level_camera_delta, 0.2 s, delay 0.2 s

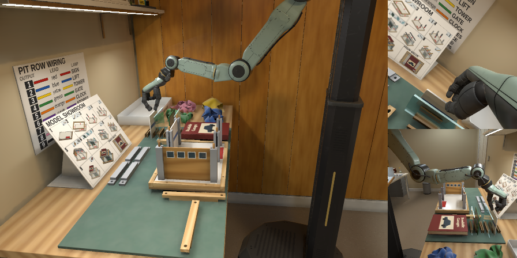R -232 418 1435, 0 100 0, -99 0 14, 9, tips 20 42 149, 30 70 150, 8 70 150, -13 49 80. Base. Camera 581, -1 36 93, 100 3 0

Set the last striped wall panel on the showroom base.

R498514499500500500501t500500500i500500500m500500500r500500500 B500500500
